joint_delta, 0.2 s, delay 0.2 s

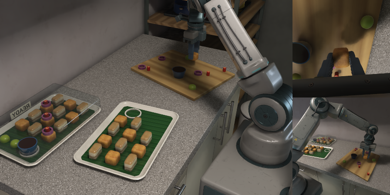R joints 5 41 -50 92 34 63 -61, 488 -339 78, 0 -1 -100, -5 -100 1, 32. Torso joints 518. Camera -81 850 682, 48 -70 -53, -82 -57 0

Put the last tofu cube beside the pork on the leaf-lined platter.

R304422408661492452726498
